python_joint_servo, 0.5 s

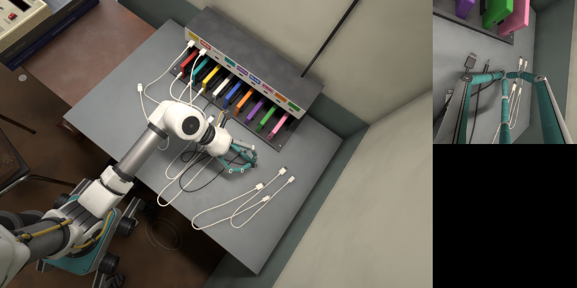R joints 6 -2 18 97 -45 -81 109, 433 -558 34, 8 -71 -70, -65 -57 50, 8, tips 0 -11 198, 8 5 198, -8 5 198. Torso joints 464. Base. Camera 180 -464 841, 32 3 -95, 33 -94 8
arm.servo_j([0.113, -0.042, 0.310, 1.688, -0.793, -1.414, 1.902])
arm.gripper.move(0.008)
arm.move_thumb(0.000, -0.011, 0.198)
arm.move_index(0.008, 0.005, 0.198)
arm.move_middle(-0.008, 0.005, 0.198)
torso.move(0.464)
base.move(0.000, 0.000, 0.000)

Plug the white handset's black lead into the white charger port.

arm.servo_j([0.118, -0.035, 0.318, 1.626, -0.797, -1.380, 1.947])
arm.gripper.move(0.014)
arm.move_thumb(0.000, -0.014, 0.200)
arm.move_index(0.011, 0.007, 0.199)
arm.move_middle(-0.012, 0.007, 0.199)
